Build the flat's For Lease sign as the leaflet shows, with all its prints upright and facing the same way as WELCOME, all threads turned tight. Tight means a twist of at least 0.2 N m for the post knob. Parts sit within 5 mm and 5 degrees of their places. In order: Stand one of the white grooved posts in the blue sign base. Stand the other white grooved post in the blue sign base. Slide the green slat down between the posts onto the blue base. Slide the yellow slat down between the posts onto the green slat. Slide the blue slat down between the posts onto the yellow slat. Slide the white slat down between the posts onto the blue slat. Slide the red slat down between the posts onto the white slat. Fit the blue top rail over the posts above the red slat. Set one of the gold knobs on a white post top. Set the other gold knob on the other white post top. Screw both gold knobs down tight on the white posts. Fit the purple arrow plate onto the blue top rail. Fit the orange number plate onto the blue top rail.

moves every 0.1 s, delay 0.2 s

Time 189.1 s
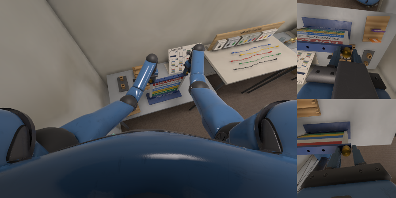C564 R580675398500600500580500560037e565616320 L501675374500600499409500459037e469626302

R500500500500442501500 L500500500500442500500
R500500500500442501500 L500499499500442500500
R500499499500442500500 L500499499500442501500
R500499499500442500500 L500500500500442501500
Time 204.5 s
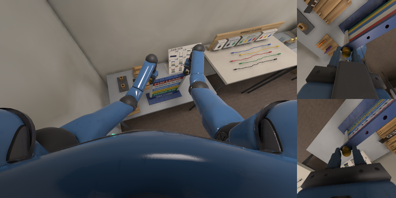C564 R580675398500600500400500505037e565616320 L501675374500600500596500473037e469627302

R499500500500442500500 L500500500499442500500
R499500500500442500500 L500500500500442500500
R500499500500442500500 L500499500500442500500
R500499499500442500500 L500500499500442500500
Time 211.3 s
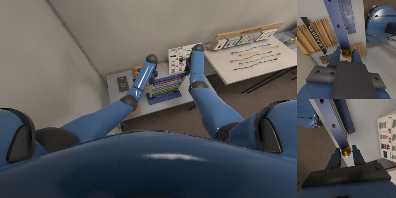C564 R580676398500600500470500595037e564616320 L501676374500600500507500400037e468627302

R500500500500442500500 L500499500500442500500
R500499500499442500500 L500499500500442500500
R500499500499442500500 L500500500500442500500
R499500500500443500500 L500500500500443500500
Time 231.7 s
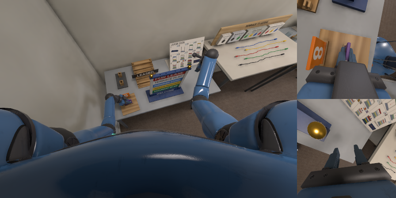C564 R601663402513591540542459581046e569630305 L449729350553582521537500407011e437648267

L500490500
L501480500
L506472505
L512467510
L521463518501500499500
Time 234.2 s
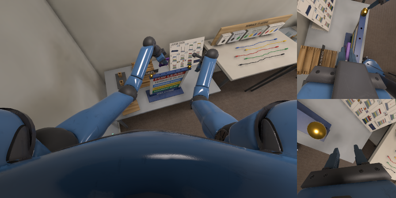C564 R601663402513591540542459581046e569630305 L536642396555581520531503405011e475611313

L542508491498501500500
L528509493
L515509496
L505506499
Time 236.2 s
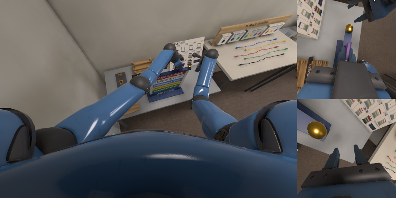C564 R601663402513591540542459581046e569630305 L560653393555582516529500404011e486600315

hold
L499501499500500500524
hold
hold
L500501500
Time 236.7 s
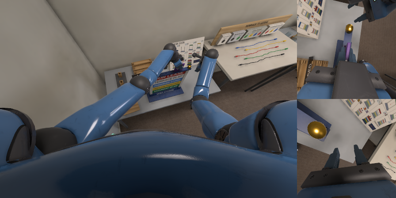C564 R601663402513591540542459581046e569630305 L560653392555582516529500404011e486600314

hold
L500500500
hold
hold
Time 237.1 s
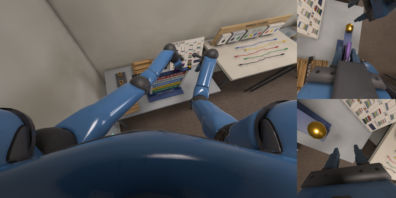C564 R601663402513591540542459581046e569630305 L560653392555582516529500404035e486600315

hold
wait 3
L500494500
L500485500
L499475500
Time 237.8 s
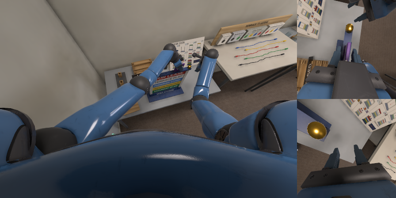C564 R601663402513591540542459581046e569630305 L560653392555582516529500404035e486600314

L498468499
L491471497499500500500
L480480495498499500500
L467490493497499500500
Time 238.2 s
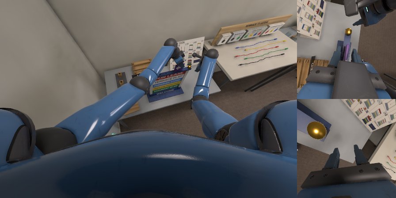C564 R601663402513591540542459581046e569630305 L559641392555582517529500404035e485602314

L454494491497499500500
L445496488496499500500
L441497487496499500500
L441500487496499500500
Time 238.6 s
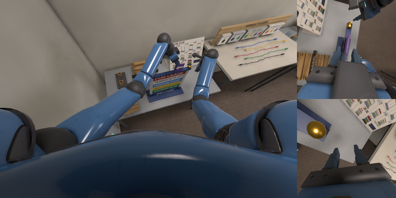C564 R601664402513591540542459581046e569630305 L543637388555583514531496405035e475614311

L441504488496499500500
L442509488496500501500
L442515489497500502500
L444521489497499502500
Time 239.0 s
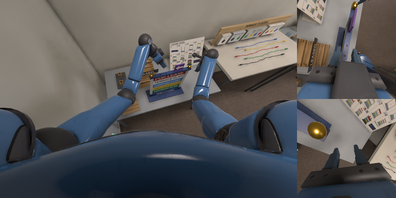C564 R601663402513591540542459581046e569630305 L517637383555583511532491406035e462624307

L446527490498499502500
L449532491499499503500
L451535491499499503500
L454538492500499503500
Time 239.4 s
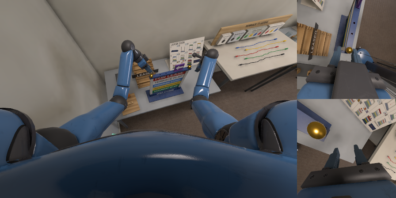C564 R601663402513591540542459581046e569630305 L493648378552585509534489407035e450632300

L457542492501499503500
L460544492501500503500
L461546493501500503500
L463547494501499503500
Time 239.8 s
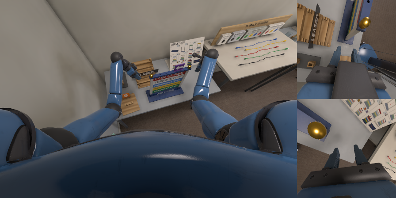C564 R601663402513591540542459581046e569630305 L473665374548587510535491407035e443639291

L466549494502499503500
L468550495502499504500
L469551495502500504500
L471549495502500503500
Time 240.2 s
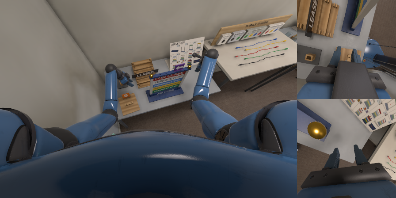C564 R601663402513591540542459581046e569630305 L457687371545589512536494407035e439642284

L473545495502499503500
L477536496502499503500
L484526497502500502500
L491515499
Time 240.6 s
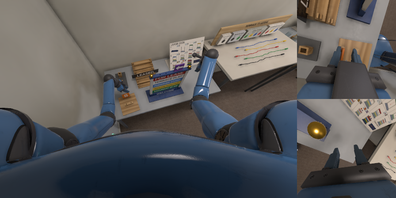C564 R601663402513591540542459581046e569630305 L444708369541590514537498407035e435643283

hold
L499500500
hold
hold
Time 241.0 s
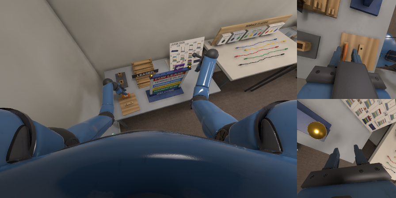C564 R601663402513591540542459581046e569630305 L441714368539591515537500407035e434642283

L500507499
L500515499
L500519500
L500520500
L500519500
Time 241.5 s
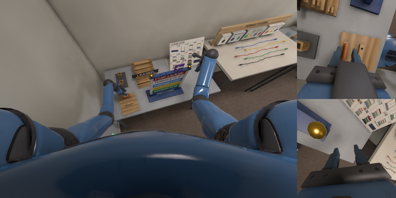C564 R601663402513591540542459581046e569630305 L441718368540591515537500407035e434642285

L500518500
L500516500
L500513500
L500508499
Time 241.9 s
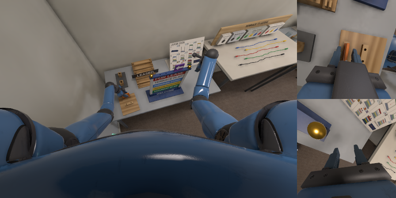C564 R601663402513591540542459581046e569630305 L441727368540591515537499407035e433639289

hold
hold
L500499500500499500464
hold
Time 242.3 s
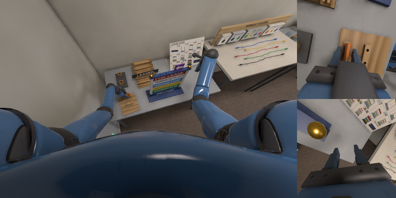C564 R601663402513591540542459581046e569630305 L441730368539591515537500407035e433638290

hold
hold
hold
hold
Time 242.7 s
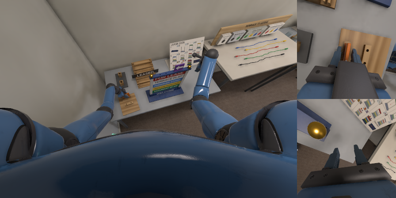C564 R601663402513591540542459581046e569630305 L441730368539591516538500407019e433639290

hold
hold
L500498500
L500490500
L501481500
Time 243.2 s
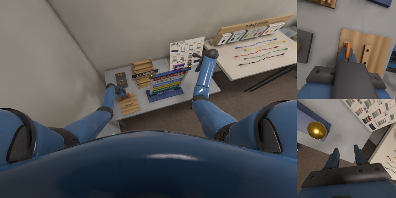C564 R601663402513591540542459581046e569630305 L441729368539591516538500407011e433639290

L506473502
L513468504501501500500
L524463509
L533459514502500500500
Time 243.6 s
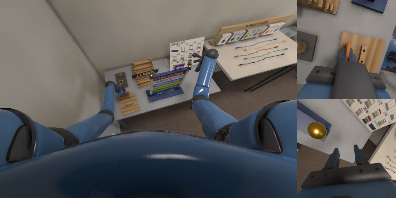C564 R601663402513591540542459581046e569630305 L445716370539591516537501407011e435642285

L537456515502500500500
L538455515502501499500
L539455516502501499500
L538455516502501500500
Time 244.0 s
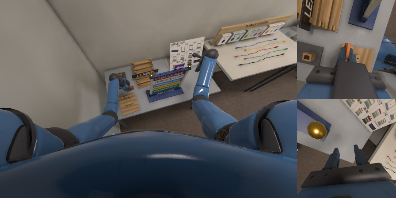C564 R601663402513591540542459581046e569630305 L459699376539590519537503407011e441642285

L538455515502501500500
L539456514
L540456513501501499500
L540456512500502499500
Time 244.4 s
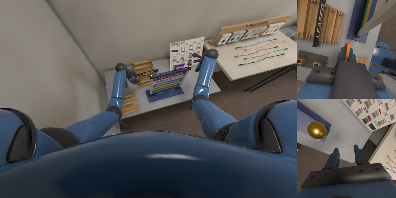C564 R601663402513591540542459581046e569630305 L476679383539590520536506407011e447638292

L541457510499502500500
L542457509498503500500
L543458507498503500500
L544460504498503500500
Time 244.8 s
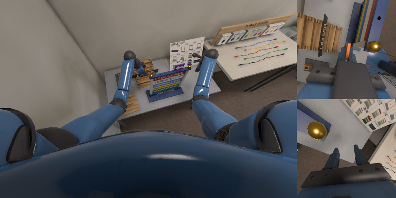C564 R601663402513591540542459581046e569630305 L497657388540590518532504405011e455630302

L548469498498502500500
L550478492498501500500
L546490486498501500500
L538500483
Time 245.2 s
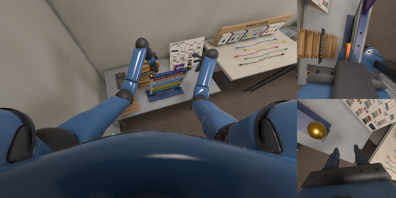C564 R601663402513591540542459581046e569630305 L516646388540591514530502405011e467621309

L525507487499500499500
L512509493
L504505497
hold
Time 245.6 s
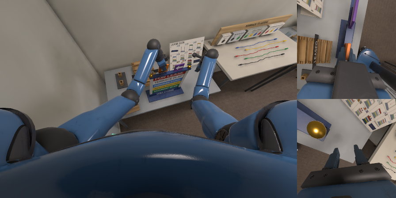C564 R601663402513591540542459581046e569630305 L528648383540591512529500404011e472621307

L500500500
hold
hold
L500499500
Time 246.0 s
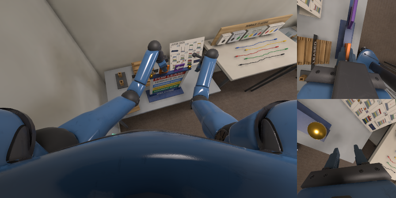C564 R601663402513591540542459581046e569630305 L528649382541591512529500404011e472621306

L500500500
L500503500
L500505500
L500505500
L499505500
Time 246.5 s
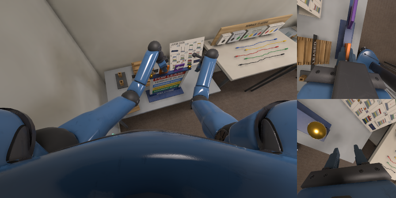C564 R601663402513591540542459581046e569630305 L528650382541591512529500404011e472621306

L500506500
L500506500
L500505500
L500504500
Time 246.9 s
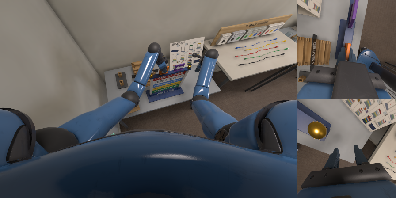C564 R601663402513591540542459581046e569630305 L528652383541591512529500404011e472622306

hold
hold
hold
L500501500500500500524
hold
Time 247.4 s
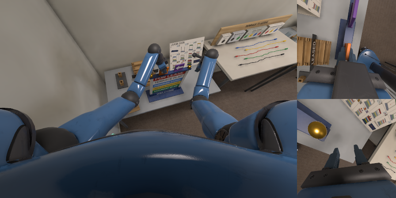C564 R601663402513591540542459581046e569630305 L528653383541591512529500404011e472622306

hold
hold
hold
hold
hold
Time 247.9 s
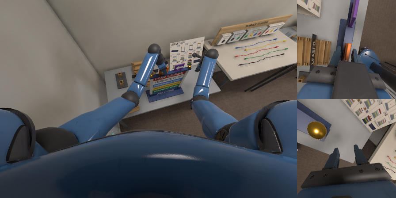C564 R601663402513591540542459581046e569630305 L528653383541591512529500404035e472622306

hold
L500500499
hold
L500494500
L500484500
L499474499
L497467498
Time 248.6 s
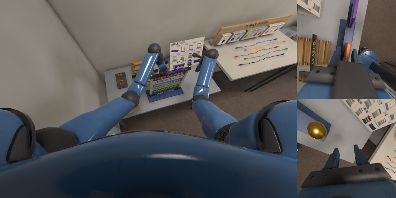C564 R601663402513591540542459581046e569630305 L528649382541591512529500404035e472621306

L491470497501496501524
L482482493501492501500
L471493487501487501500
L458499482502483502500
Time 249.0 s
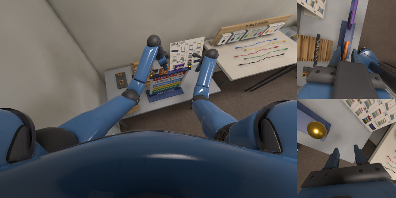C564 R601664402513591540542459581046e569630305 L522639380538591517538502407035e471621306

L450504478503481501500
L446509476503480500500
L446514475502481500500
L446517474501482500500
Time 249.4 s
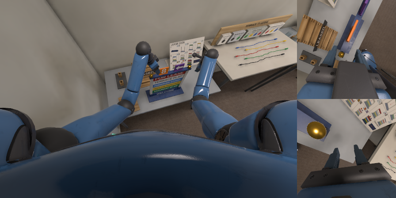C564 R601663402513591540542459581046e569630305 L503640372532590530560505420059e462635294

L447518473501482499500
L448519471501482500500
L450519467500483501500
L451518464499483502500
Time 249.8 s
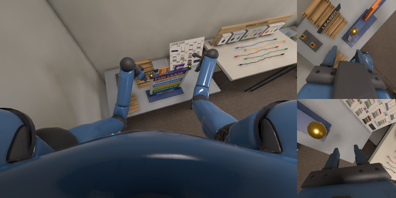C564 R601663402513591540542459581046e569630305 L480648359523589539579506440059e451645276

L455517464498483503500
L461516466498484503500
L469513473499488503500
L478509481499492502500
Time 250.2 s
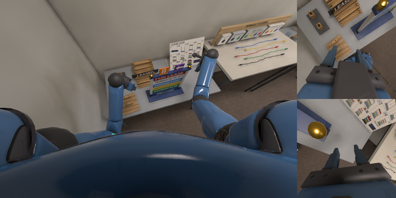C564 R601663402513591540542459581046e569630305 L461655344510590542592508461059e445651256

L487505489499495501500
L495503496
hold
L500500500
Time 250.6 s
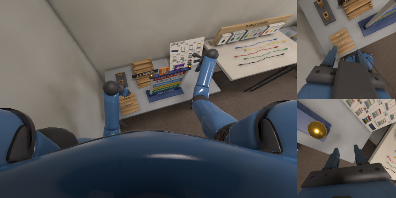C564 R601663402513591540542459581046e569630305 L454658338505591542595509469059e444651249

hold
hold
hold
hold
